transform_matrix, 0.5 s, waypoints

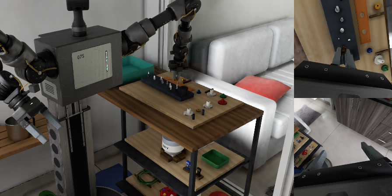R 408 -393 367, 62 34 -71, 60 -78 15, 110. L 72 675 148, -24 17 -95, 57 82 0, 14. Base. Camera 1281 -852 943, -62 65 -44, 72 69 0
right matrix: 0.506 0.603 0.617 0.408 0.517 -0.784 0.343 -0.393 0.691 0.146 -0.708 0.367; gripper: 0.110
left matrix: -0.787 0.567 -0.245 0.072 0.541 0.824 0.169 0.675 0.297 0.000 -0.955 0.148; gripper: 0.014
base: 0.000 0.000 0.000

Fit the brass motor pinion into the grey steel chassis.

right matrix: 0.505 0.603 0.617 0.408 0.517 -0.784 0.343 -0.393 0.691 0.146 -0.708 0.367
left matrix: -0.768 0.598 -0.229 0.079 0.571 0.802 0.177 0.677 0.290 0.006 -0.957 0.130; gripper: 0.000
